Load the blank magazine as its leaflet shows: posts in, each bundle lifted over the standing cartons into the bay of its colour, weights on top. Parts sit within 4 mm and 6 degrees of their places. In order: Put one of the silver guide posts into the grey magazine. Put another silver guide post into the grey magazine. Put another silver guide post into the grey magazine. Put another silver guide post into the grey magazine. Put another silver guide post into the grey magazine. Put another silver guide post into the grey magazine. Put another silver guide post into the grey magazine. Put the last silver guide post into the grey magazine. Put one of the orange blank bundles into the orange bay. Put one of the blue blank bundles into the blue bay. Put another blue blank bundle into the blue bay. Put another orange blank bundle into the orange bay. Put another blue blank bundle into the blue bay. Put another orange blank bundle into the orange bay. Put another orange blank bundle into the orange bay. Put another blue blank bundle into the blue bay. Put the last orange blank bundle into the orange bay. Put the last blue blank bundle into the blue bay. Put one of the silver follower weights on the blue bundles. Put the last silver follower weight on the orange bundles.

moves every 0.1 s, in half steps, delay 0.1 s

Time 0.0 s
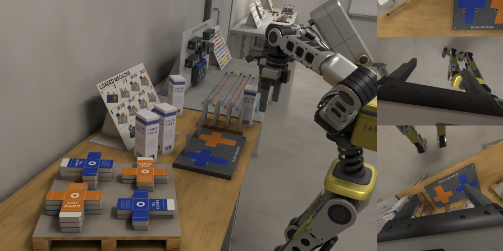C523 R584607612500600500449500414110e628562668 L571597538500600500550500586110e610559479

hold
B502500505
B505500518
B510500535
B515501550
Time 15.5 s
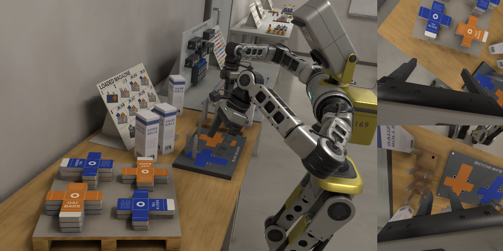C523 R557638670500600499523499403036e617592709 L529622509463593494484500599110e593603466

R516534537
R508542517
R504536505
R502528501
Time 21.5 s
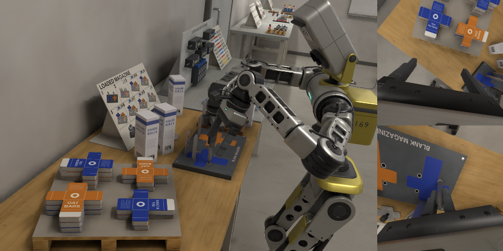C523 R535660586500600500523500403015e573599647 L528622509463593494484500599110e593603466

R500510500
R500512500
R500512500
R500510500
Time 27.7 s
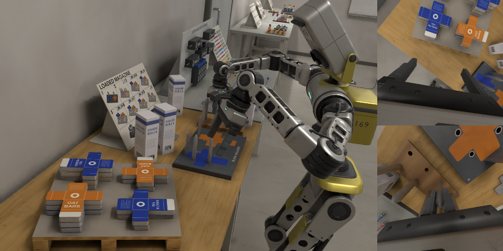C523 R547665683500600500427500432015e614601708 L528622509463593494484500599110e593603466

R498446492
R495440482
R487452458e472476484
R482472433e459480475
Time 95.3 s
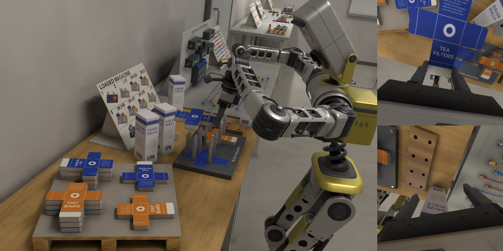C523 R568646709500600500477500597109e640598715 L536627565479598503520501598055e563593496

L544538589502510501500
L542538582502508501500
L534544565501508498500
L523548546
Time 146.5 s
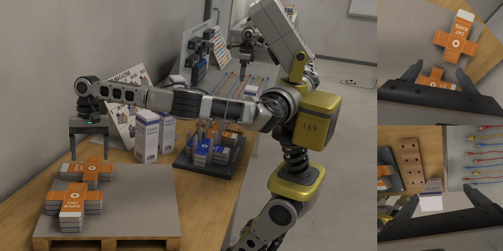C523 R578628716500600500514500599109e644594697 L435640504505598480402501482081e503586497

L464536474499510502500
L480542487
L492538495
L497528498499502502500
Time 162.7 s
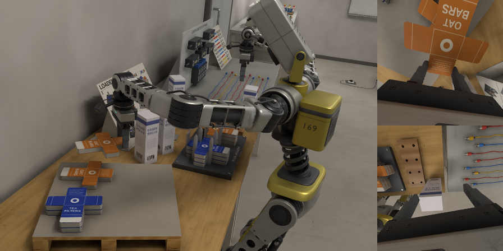C523 R578628716500600500514500599109e644593697 L456644548500600500456500590055e504591494

L540454552500462500500
L540454552500462500500
L540452552500462500500
L540452552500462500500
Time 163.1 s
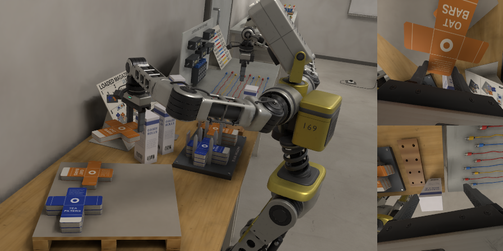C523 R578628716500600500514500599109e644593697 L465634560500600500432500573055e503586498

L541458554500462500500
L540464555500462500500e496470531
L540470555500462500500e497468534
L540474555499462502500
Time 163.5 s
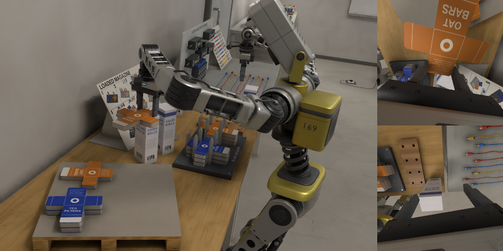C523 R578628716500600500514500599109e644593697 L474625572501600500414500550055e502580505

L541482554499462502500
L541488554502462501500
L542494556502462501500
L542496556500462500500
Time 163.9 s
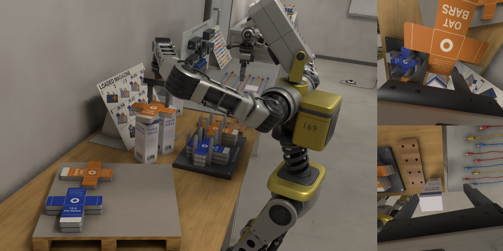C523 R578628716500600500514500599109e644593697 L483622583500600501403500523055e501575513

L542498556500462500500
L542500556500462500500e504476548
L543500555500462500500
L543500555500462500500
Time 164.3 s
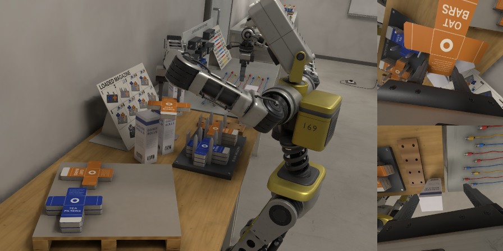C523 R578628716500600500514500599109e644593697 L492622596500600501400500494055e501571523

L542504556500462500500
L540508555500462500500
L540512555500462500500
L543514555500462500500
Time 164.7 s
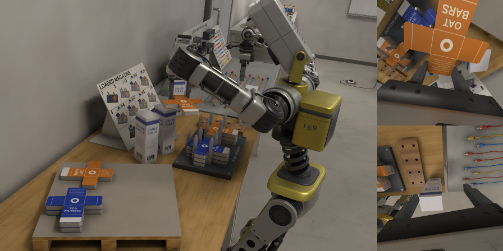C523 R578628716500600500514500599109e644594697 L502623608499600501406500466055e502568534

L543516555500462500500
L541518554500462500500e518490557
L540520555500462500500e521490559
L542520556500462500500
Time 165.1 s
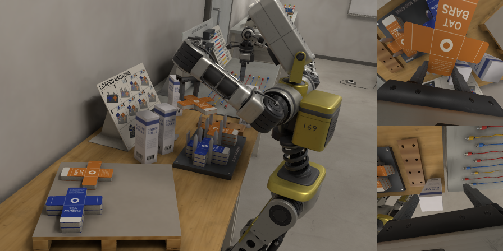C523 R578628716500600500514500599109e644594697 L511627620499600500420500440055e505566547

L543522555500462500500
L541522554500462500500
L541522554500462500500
L541522554500464500500
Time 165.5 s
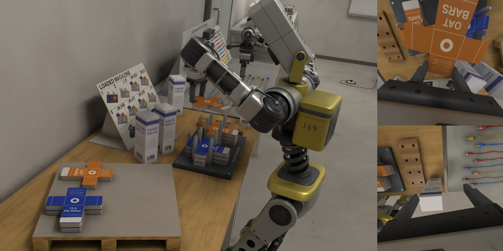C523 R578628716500600500514500599109e644593697 L520632632499600500441499419055e511565560

L540520552501466498500
L536520547501468498500
L530528539500474500500
L523538527500480500500
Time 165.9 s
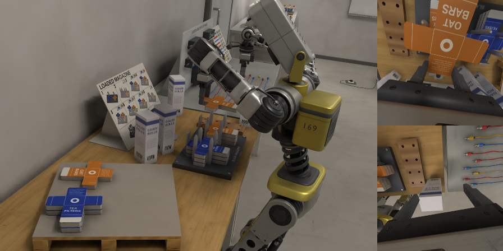C523 R578628716500600500514500599109e644593697 L528637643499600500463500407055e517568572

L513542516500488500500
L504538508
L501532503501498498500
L500524500
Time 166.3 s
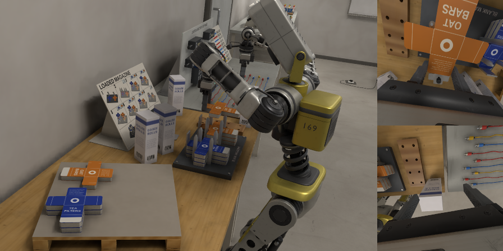C523 R578628716500600500514500599109e644593697 L531646646499600500471499404055e519572578

L501512498
hold
hold
hold
L500512500499500502500
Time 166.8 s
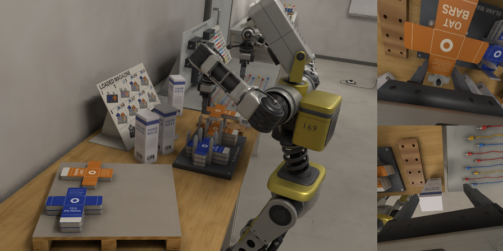C523 R578628716500600500514500599109e644593697 L531648646499600500471500404055e519573578

L500524500501500503500
L500534500
L500540500
L500550500
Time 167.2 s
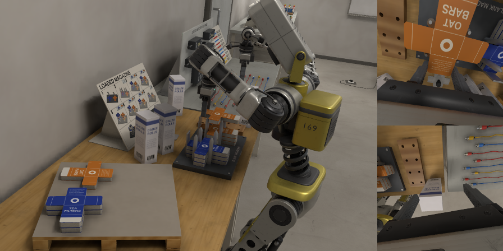C523 R578628716500600500514500599109e644593697 L531653646498600501471500404055e519575579

L500552500
L503542499
L501528498
L500514500
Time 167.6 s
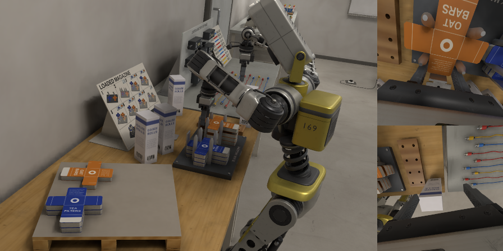C523 R578628716500600500514500599109e644593697 L531663646498600500471500404055e518580581

hold
hold
hold
L500500500501500503511
hold
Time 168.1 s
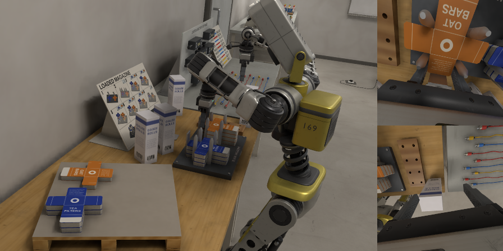C523 R578628716500600500514500599109e644593697 L531665646499600500471500404055e518582582

hold
hold
hold
hold
L500484500
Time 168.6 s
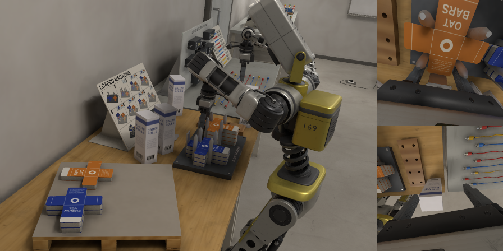C523 R578628716500600500514500599109e644593697 L531665646498600501471500404066e518581582

L499466497500502500500
L493448488500506500500e498466482
L487440477500512500505e492458468
L477446459498520499500
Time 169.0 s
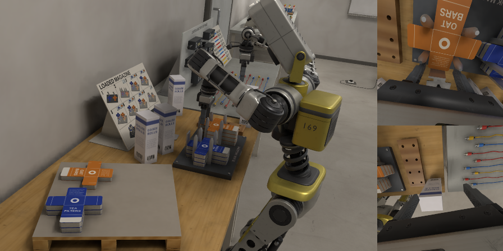C523 R578628716500600500514500599109e644593697 L530659645497600501469500405066e518577579

L469458441498528499500
L461464431500534500500
L460464426500538500500
L461464424498538499500
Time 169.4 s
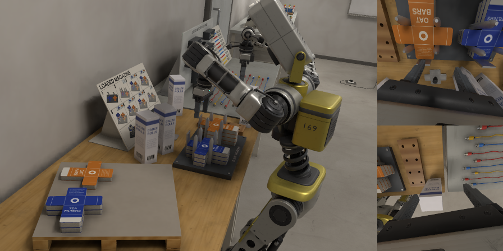C523 R578628716500600500514500599109e644594697 L524648634498600501451500413071e512570566

L458464425498538499500
L458466425498538499500
L460466423500538500500
L460466423500536500500
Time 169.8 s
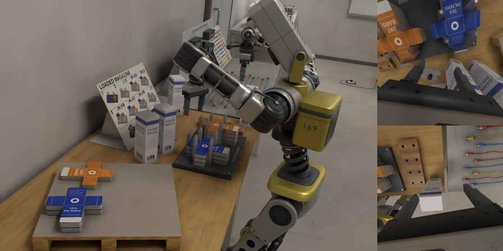C523 R578628716500600500514500599109e644594697 L515641617498600501428500431071e505567547

L460466423498536499500
L458468425497538501500e498500420
L458472425497538501500e501504422
L460478423498538499500e502514420
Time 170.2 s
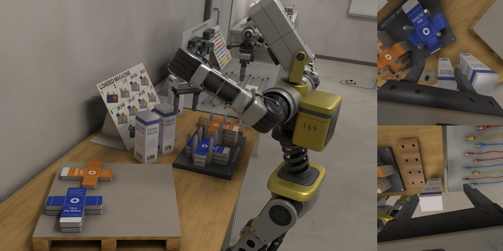C523 R578628716500600500514500599109e644594697 L506633600499600502411500454071e502567528

L460482423498538499500e504520421
L460486423498538499500e508522426
L460492423500538500500
L458496422499538502500
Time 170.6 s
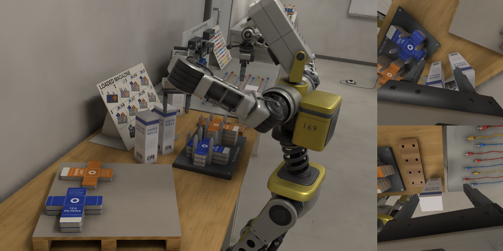C523 R578628716500600500514500599109e644594697 L497629583500600502402500482071e503571511

L458498422497538501500
L460500423497538501500
L460500423498538499500
L458500422500538500500e522528448
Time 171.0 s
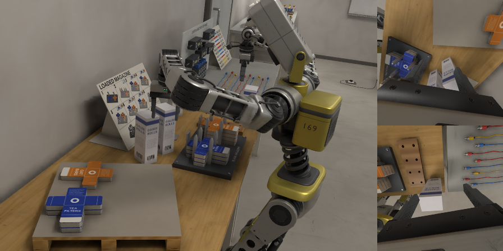C523 R578628716500600500514500599109e644594697 L488628566500600501401500510071e506579496

L458502422499538502500e524524453
L460506423497538501500
L457508424498538499500
L457510424500538500500
